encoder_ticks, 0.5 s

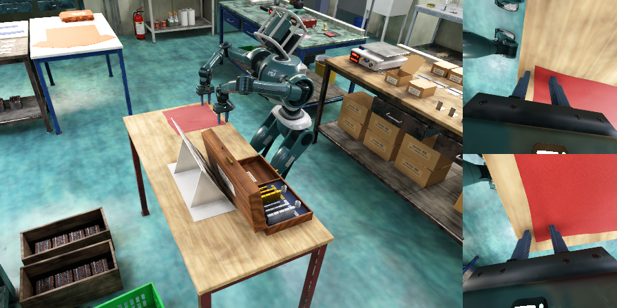R joints 84 78 -97 121 -97 79 -49, 360 -333 14, 0 2 -100, 100 4 0, 37. L joints 106 -3 -117 99 103 -60 7, 346 -77 14, 0 -2 -100, 100 4 0, 38. Torso joints 333. Base. Camera 1052 1578 1066, -34 -74 -58, -91 41 2
3006,2931,945,3423,947,2951,1495,37,3249,2011,720,3170,3221,1366,2130,38,333,0,0,2048

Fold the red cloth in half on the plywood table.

3004,2929,943,3420,948,2948,1493,38,3244,2010,717,3168,3216,1369,2125,38,332,0,0,2048
